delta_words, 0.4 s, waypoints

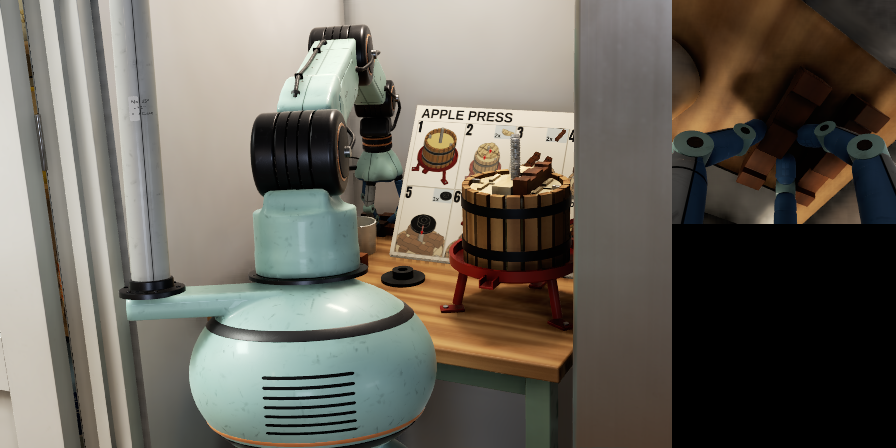R 53 674 2176, 0 100 0, 45 0 89, 26, tips 0 -25 147, 16 11 145, -16 11 145. Base. Camera 1423, -2 30 95, 100 6 0

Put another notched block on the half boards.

R up 50 close 15t500507498i499495499m502495498 B499500500
